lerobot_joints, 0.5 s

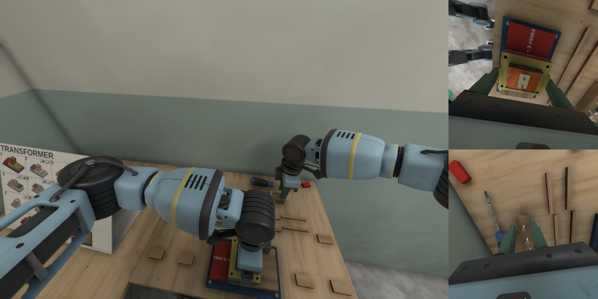R joints 113 34 -109 82 93 -71 -33, 562 -223 60, 0 -1 -100, -99 16 0, 30. L joints 103 4 -97 106 79 -86 5, 340 -58 78, 0 0 -100, 99 -15 0, 95. Torso joints 441. Head 0 38. Camera 181 0 565, 79 0 -62, 0 -100 0
{"right_j1.pos": 113.0, "right_j2.pos": 34.2, "right_j3.pos": -109.5, "right_j4.pos": 82.1, "right_j5.pos": 92.9, "right_j6.pos": -71.4, "right_j7.pos": -33.3, "right_grip.pos": 27, "left_j1.pos": 103.2, "left_j2.pos": 3.9, "left_j3.pos": -97.1, "left_j4.pos": 106.3, "left_j5.pos": 78.5, "left_j6.pos": -85.7, "left_j7.pos": 4.6, "left_grip.pos": 87, "t1.pos": 440.6, "pan.pos": 0.0, "tilt.pos": 38.1}

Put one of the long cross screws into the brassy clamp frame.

{"right_j1.pos": 113.4, "right_j2.pos": 34.4, "right_j3.pos": -109.3, "right_j4.pos": 82.5, "right_j5.pos": 93.0, "right_j6.pos": -71.9, "right_j7.pos": -33.1, "right_grip.pos": 7, "left_j1.pos": 103.4, "left_j2.pos": 4.3, "left_j3.pos": -96.8, "left_j4.pos": 106.9, "left_j5.pos": 78.7, "left_j6.pos": -85.9, "left_j7.pos": 4.7, "left_grip.pos": 97, "t1.pos": 440.6, "pan.pos": 0.0, "tilt.pos": 38.1}
